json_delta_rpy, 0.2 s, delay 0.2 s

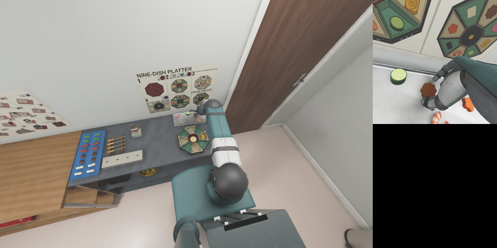R 748 -90 31, 12 23 -97, 88 -48 0, 30, tips 15 15 124, 15 77 126, 6 43 74. Base. Camera 10 158 985, 55 -11 -83, -20 -98 0

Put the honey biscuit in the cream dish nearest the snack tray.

{"arm": {"position": {"x": 0.0, "y": 0.0, "z": -0.7}}}
